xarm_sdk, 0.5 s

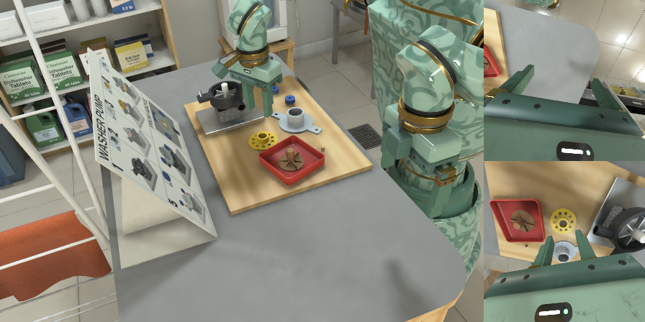R 508 -24 110, -1 0 -100, 51 -86 0, 42. L 392 365 168, 0 0 -100, 0 100 0, 110. Base. Camera 736 750 658, -16 -74 -66, -94 31 -11
right.set_servo_cartesian([508.2, -23.6, 110.4, -179.9, 0.5, 30.5])
right.set_gripper_position(322)
left.set_servo_cartesian([392.2, 365.1, 168.5, -180.0, -0.1, -180.0])
left.set_gripper_position(850)
base.move(0.0, 0.0, 0.0)

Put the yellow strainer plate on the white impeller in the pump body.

right.set_servo_cartesian([507.1, -19.8, 65.1, -179.9, 0.5, 30.4])
right.set_gripper_position(345)
left.set_servo_cartesian([392.1, 364.9, 168.6, -180.0, 0.0, -179.9])
base.move(0.0, 0.1, 0.0)
